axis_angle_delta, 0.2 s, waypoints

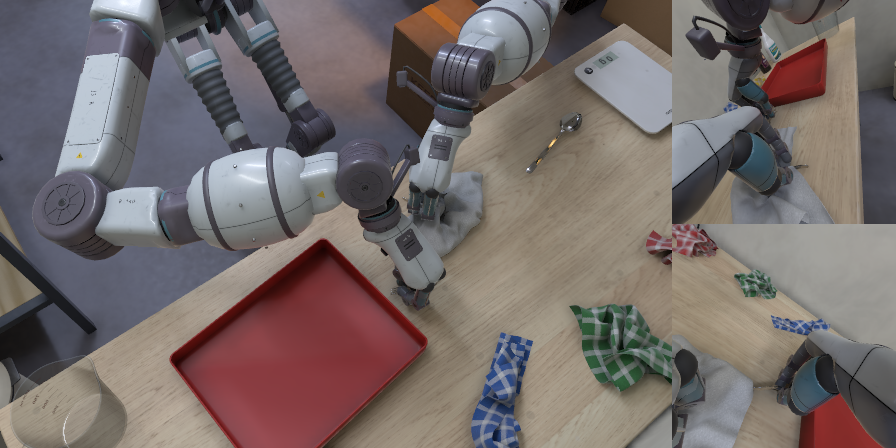R 806 -129 876, -3 0 -100, 100 4 -3, 0, tips 19 47 153, 30 65 155, 6 61 150. L 690 -6 874, 3 -3 -100, -65 76 -5, 2, tips 21 -43 153, 30 -70 154, 6 -61 148. Base. Camera 1069 -467 1790, -41 29 -87, 58 82 0

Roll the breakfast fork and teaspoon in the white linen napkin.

right position: 0.0 0.1 -0.1; rotation: 0.08 0.97 0.24 0.2; thumb: 0.4 3.0 -1.3; index: -0.1 -1.3 -0.5; middle: 0.1 -1.5 -0.9
left position: 0.1 -0.1 -0.5; rotation: -0.80 0.57 -0.21 0.3; gripper: 0.7; thumb: 0.0 0.0 0.0; index: 0.0 0.0 -0.1; middle: 0.0 -1.0 0.6
base: 0.0 0.0 0.0
